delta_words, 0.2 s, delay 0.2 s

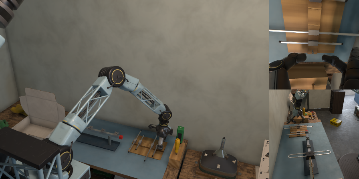R 221 1211 1485, 4 100 8, 34 -8 94, 45, tips 0 -35 158, 30 121 160, 0 33 160, -30 121 160. Camera 2048, 1 47 88, 100 -2 0

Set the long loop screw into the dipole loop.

R right 1 near 1 tipaway 0 open 1t500500500i500504496m500500500r500504496
